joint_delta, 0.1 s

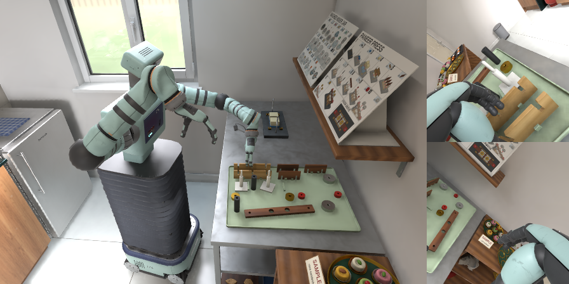R joints 113 92 -58 100 137 -118 77, 456 -328 436, 0 0 -100, 100 0 0, 81, tips 13 -10 103, 18 89 104, 3 90 105. L joints 71 39 -51 82 109 -77 -7, 552 43 74, 0 0 -100, -22 98 0, 51, tips 13 -5 105, 20 -69 106, 5 -69 105. Torso joints 231. Base. Camera 706 -945 874, -26 78 -57, 96 29 -4

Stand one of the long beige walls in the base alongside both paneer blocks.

L493497499496493506492492t500496500i500505500m500505500 B500500500
